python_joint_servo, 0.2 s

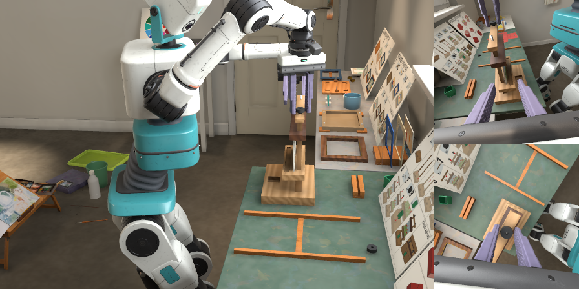R joints 139 16 -128 93 -42 74 141, 442 -83 302, 0 0 -100, -100 -5 0, 34. L joints 77 50 -75 65 140 -92 90, 496 196 237, -24 -83 -50, -96 27 0, 50. Torso joints 344. Base. Camera 62 -1485 796, 8 92 -38, 99 -11 -4
right.servo_j([2.430, 0.274, -2.236, 1.622, -0.732, 1.288, 2.455])
right.gripper.move(0.034)
left.servo_j([1.340, 0.866, -1.304, 1.134, 2.447, -1.606, 1.570])
left.gripper.move(0.050)
torso.move(0.344)
base.move(0.000, 0.000, 0.000)

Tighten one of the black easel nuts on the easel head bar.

right.servo_j([2.365, 0.319, -2.140, 1.623, -0.819, 1.343, 2.061])
